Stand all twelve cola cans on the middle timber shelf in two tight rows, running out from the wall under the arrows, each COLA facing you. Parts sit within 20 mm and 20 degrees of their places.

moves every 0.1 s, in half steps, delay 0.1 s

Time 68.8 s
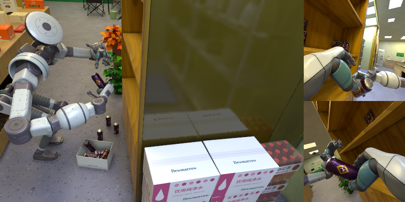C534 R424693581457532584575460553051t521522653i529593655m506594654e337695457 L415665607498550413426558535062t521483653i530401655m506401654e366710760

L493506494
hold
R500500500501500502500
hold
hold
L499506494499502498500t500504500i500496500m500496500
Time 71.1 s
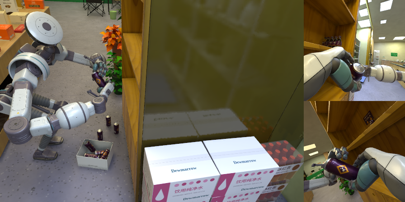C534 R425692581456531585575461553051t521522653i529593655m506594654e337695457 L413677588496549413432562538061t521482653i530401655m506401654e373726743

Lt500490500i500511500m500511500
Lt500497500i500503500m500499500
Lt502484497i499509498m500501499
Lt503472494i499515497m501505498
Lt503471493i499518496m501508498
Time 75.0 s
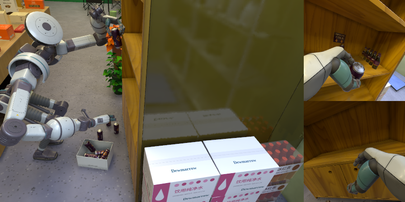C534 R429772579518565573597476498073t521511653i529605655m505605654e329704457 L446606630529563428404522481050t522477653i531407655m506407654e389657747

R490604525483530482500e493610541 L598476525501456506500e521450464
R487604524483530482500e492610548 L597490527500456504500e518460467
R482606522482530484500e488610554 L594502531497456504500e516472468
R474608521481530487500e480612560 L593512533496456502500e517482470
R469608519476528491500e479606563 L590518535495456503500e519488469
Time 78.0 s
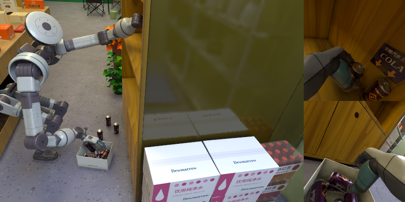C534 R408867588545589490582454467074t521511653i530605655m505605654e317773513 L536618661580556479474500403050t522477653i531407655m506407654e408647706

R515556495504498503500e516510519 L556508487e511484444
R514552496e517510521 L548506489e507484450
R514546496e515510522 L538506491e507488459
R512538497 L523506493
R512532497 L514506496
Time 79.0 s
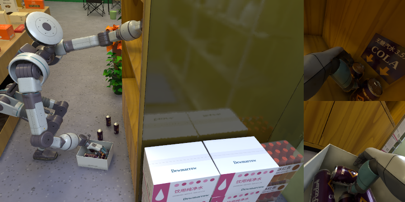C534 R414886586544590492584456467075t521510653i530605655m505605654e321777522 L550621658580556479475500403050t522477653i531407655m506407654e410644694

R502502499 L500502500
hold
Rt500501500
Rt500502500 L501502502
L500500500
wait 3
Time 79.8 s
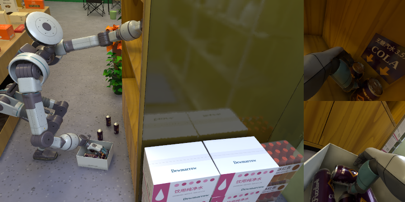C534 R414886586544590492584456467075t521510653i530605655m505605654e322777522 L550622658580556479475500403050t522477653i531407655m506407654e410644694

R506508499t500501500m500499500 Lt502473494i499519496m500509498
R509514500i500496500m500495500 Lt501489498i499508499m500504499
Rt500499500i500493500m500492500 Lt500501500i500499500m500499500
R504508500500498500500t500499500i500490500m500491500
Ri500489500m500490500 Lm500499500
Ri500489500m500489500 Lt500499500i500499500m500499500
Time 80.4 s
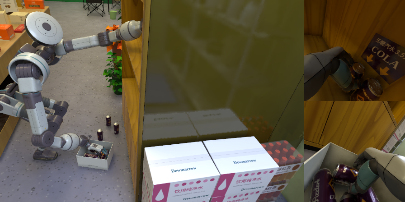C534 R415888586543590492584457467065t521511653i530597655m505596654e322778523 L550621658580556479475500403054t522480653i531405655m506406654e410644694

Ri500494500m500495500 Lt500501500i500498500m500497500
Ri500495500m500496500 Lt500506500i500494500m500494500
Rt501513500i500494499m500498499 Lm500495500
Rt502525498i499487497m501494498 Lt499505500i499498500m500498500
Rt502534495i499483495m501491497
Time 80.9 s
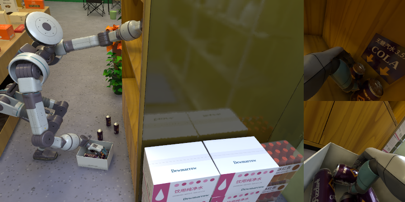C534 R415888586543590492584457467056t521511653i530586655m505589655e322778523 L550621658580556479475500403063t522484653i531400655m506401654e410644694

hold
Rt503534495i500482495m500487497 Lt500501500
hold
Lt500499500
R502498499t503534494 L496500502
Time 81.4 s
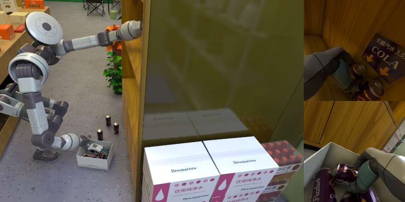C534 R415888586543590492584457468052t521514653i530584654m506588654e322778524 L550621658580556479475500403064t521485653i530400655m506401654e410644694

R503492501 L488496503
R501480502 L476488509
R499466503 L461480512t500499500
R498454501 L446474512501502497500
R502442499e500482462 L431474508504506494500e483510572
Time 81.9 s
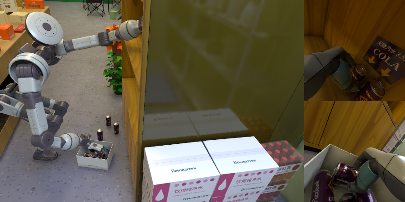C534 R415885586544590492584456467052t522514653i530584654m506588655e322777522 L545620659580556479475500403063t521484653i530400655m506401654e409645699

R502434499 L422480504506508490500e477518586
R501428502 L415486498508512485500e473526592
R500428500 L411496489512518479500e471538593
R502426499t500534494 L408502484515522475500e467544593
R500426500501498502500 L408510479516524473500e463546590
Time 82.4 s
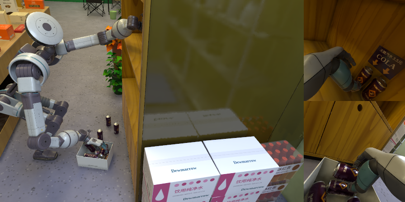C534 R415868586544590492584456467052t522514653i530584654m506588655e321773512 L526615659585547476468509406063t521484653i530400655m506401654e404650720

R502426499499498503500 L410514474518526472500e460546585
R507424497497498504500 L409514472518526472500e458542580
R511422495496496506500 L408510473517528470500e455536574
R514420491495494509500 L406510474517528470500e451534574
R519418489493492514500 L406506474519528471500e448532573
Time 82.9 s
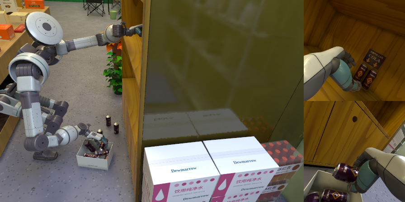C534 R416848585540591492586459470052t521514653i530584654m506589655e323765500 L500616652588528462453536419063t521484653i530400655m506401654e391663745

R521418483492490517500 L403504473519528471500e449528566
R521418479491486518500 L402504471519528471500e449528561
R522416476491484518500 L400504470519528471500e448524558
R523418474492484519500 L398500471519528471500e448520553
R523420469492484521500 L398500471520530473500e445516552
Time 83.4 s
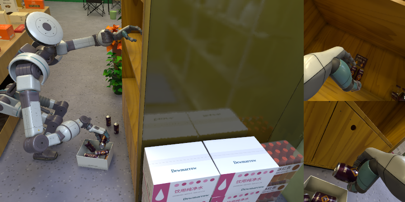C534 R420829581529595489593469481052t521514653i530584654m506589655e330756491 L478617645584516448449558436063t521484653i530400655m506401654e381668757

R523424465492482519500 L400502470522530472500e446518550
R522424463492480519500 L400504470522528472500e448518544
R521428464492480519500 L403512468522528472500e451520541
R521428464493478519500 L409518468523528474500e453520536
R519434465493478519500 L418528466525528473500e457524531
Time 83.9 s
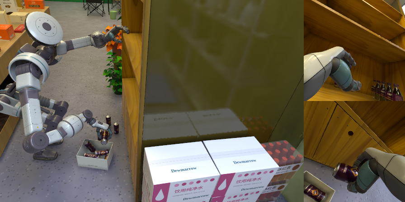C534 R425810572515598484599485499052t521514653i530584654m506589655e339739479 L452617637573508432454580461063t521484653i530400655m506401654e369672768

R520432462493476519500 L426538464525528473500e463530524
R517434465495476518500 L436554462526528475500
R518430467494476516500 L445566459526528476500
R515432471494476516500 L455578455528526476500
R516430473494476516500 L466588452529526477500e495564494
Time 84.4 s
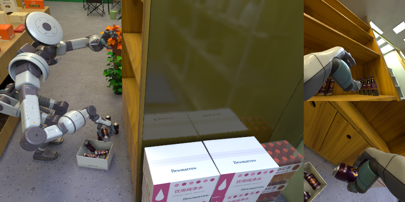C534 R428794563503598480598501520052t521514653i530584654m506589655e344721469 L433628627558510419469594489063t521484653i530400655m506401654e360680774

R517430474495476518500 L474598450530528479500e501574484
R516426477495476518500 L480604448530528479500e505592473
R516424477496476515500 L483610446530526479500
R514422478496476515500 L488608442531526481500
R512422479497476517500 L490608436532526483500
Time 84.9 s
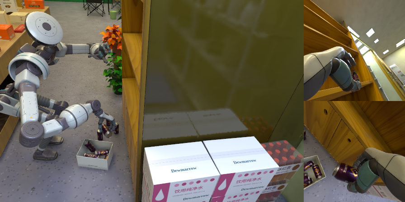C534 R431776557495597475590516540052t521514653i530584654m506589655e347707464 L425653614543522412489598519063t521484653i530400655m506401654e361700769

R513420481497476517500 L491604434532526483500
R512418479495476518500 L491600429532526483500
R509418478494476516500 L491596425532524483500
R509416476496476515500e522468501 L491592420532524483500e551514440
R509418476497476517500e522468501 L491588416534524484500e562496440
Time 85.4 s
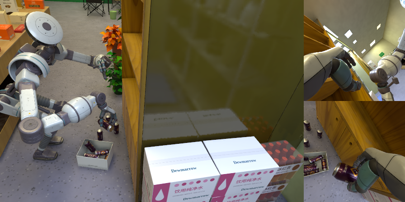C534 R433754551487594468575530559052t521514653i530584654m506589655e351697463 L422682594528542414513587547063t521484653i530400655m506401654e370725747

R510418473495476518500 L493582410534522484500
R507420472495476518500 L494576408533520485500
R504424471495478518500t500533494m501486495 L493572410531520485500
R503432474496480515500 L493560419529516486500
R505444478497484512500 L494548430525514488500
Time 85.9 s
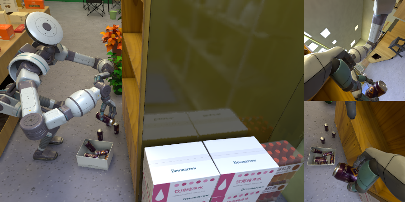C534 R434734543481590462555542572052t521514653i530584654m506589655e357691464 L420704572519562424535568564063t521484653i530400655m506401654e387720730

R503456483497488508500 L495536447518510491500
R502468490496492506500 L497526461513506494500
R502480495498494505500 L499514478507502497500
L500504491504502498500
L499500498
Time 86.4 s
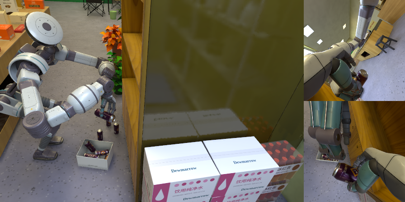C534 R435725540479589459546546576052t521514653i530584654m506589655e359690465 L419711562519570431543557570063t521484653i530400655m506401654e394715722

hold
hold
hold
R499498507502502499500 L498502510499498503500t500502500i500498500m500498500
R498498519506504499500 L497504521496496506500t500505500i500495500m500495500
R496498533513508500500 L496508537494494510500
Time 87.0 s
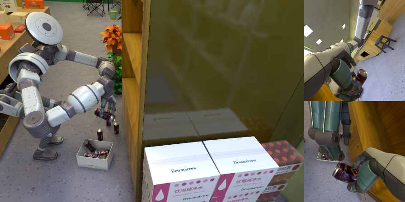C534 R435725540479589459546546576052t521514653i530584654m506589655e359690465 L419712562519570431543557570063t521484653i530400655m506400654e394715722

R495498545518510500500 L494512549491492513500
R494500558523514498500e495504498 L493518565489488519500
R494504571527516496500 L492520577486486522500
R494508580531518496500 L491522588483484526500
R494512585534518497500 L490524591482484526500
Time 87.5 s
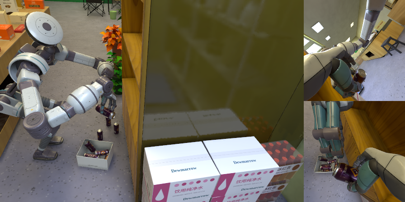C534 R433726556477595480555530578052t521514653i530584654m506589655e358693465 L417715578515565426526570567072t521488653i530396655m506396654e377726739

R496514586536520496500 L489524594482484528500
R498516589535520495500 L489524594484484527500
R497520592536518496500e490528502 L489524594484484527500
R495522593538516495500 L488526592483484526500
R495522593539514497500 L489526594482484526500
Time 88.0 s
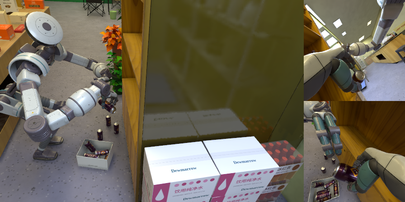C534 R433730577479597509567508574052t521514653i530584654m506589655e357699466 L415720599512558419501581559072t521488653i530396655m506396654e355734753

R493522594539514497500 L488526592482484526500
R492520595539512499500 L488524592482484528500e382530536
R489520594539512499500 L489524594484482527500e384522530
R486520593538512500500 L489526594484482527500e384516526
R484520592538512500500 L488524592482484526500e389510522
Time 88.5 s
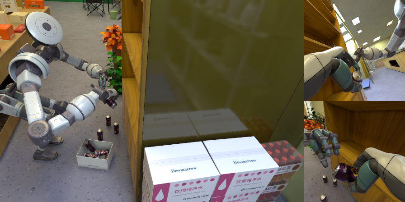C534 R431736603483589543574483565052t521514653i530584654m506589655e356712470 L412726623511548413473586544072t521488653i530396655m506396654e326741764

R481522586538512502500 L488524592482484526500e390506516
R481524582540512501500 L488526592482484526500e394502515
R479524578539512499500 L488526592483482526500e397498511
R476528575537514498500 L488526592484482527500e402494508
R474530572537514498500i500483495 L488524592482484528500e406488507
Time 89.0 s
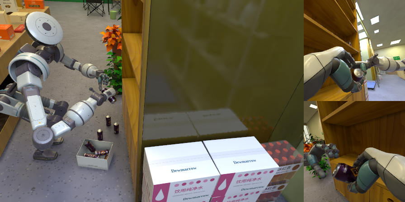C534 R427741626488569571580465548052t520514653i530584654m506589655e352731478 L409732646515537408448582525072t521488653i530396655m506396654e298742769

R472532568537514498500 L488524592482484526500e411486504
R474532561536516496500 L489522589483484526500e419484501
R475534556532516498500 L490522582485484525500e427484499
R477530546527514496500 L491518570487486519500e440484500
R482524537522510496500 L493516556488488517500e453488500
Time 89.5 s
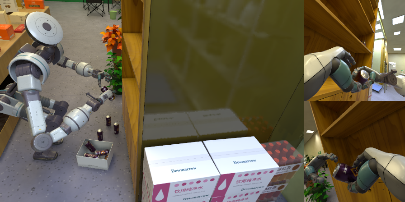C534 R421748644500542591584451523052t520514653i531584654m506589655e332762499 L406737671521528406427568504072t521488653i530396655m506396654e273737770

R487516528516508497500 L495512542493492512500e469490499
R493512519511506499500 L498508528495496509500
Rt503534494 L500504513497498504500
R499502503 L500502504
R500498500
